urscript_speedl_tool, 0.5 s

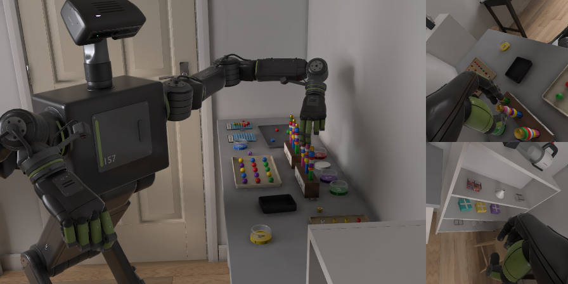R -218 420 675, 1 100 0, 82 -1 -57, 13, tips 17 27 106, 18 67 107, 7 44 74, -10 40 66, -21 39 60. L 275 497 1392, 0 100 0, 30 0 95, 22, tips 15 -28 124, 24 -65 125, 6 -66 126, -10 -41 65, -21 -38 59. Base. Camera 660, -1 34 94, 100 4 0

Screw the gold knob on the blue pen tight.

speedl(in_tool([0.000, 0.000, 0.000, 0.00, 0.00, 0.00]), a=5) # right
rq_move(220) # right
set_thumb([0.000, 0.000, 0.000]) # right
set_index([0.000, 0.000, 0.000]) # right
set_middle([0.000, 0.000, 0.000]) # right
set_ring([0.000, 0.000, 0.000]) # right
set_little([0.000, 0.000, 0.000]) # right
speedl(in_tool([0.010, 0.002, -0.106, -0.01, 0.00, -0.12]), a=5) # left
rq_move(138) # left
set_thumb([0.000, 0.028, 0.000]) # left
set_index([0.000, -0.029, 0.000]) # left
set_middle([0.000, -0.028, 0.000]) # left
set_ring([0.000, 0.002, 0.002]) # left
set_little([0.000, 0.000, 0.000]) # left
set_base([0.000, 0.000, 0.000])
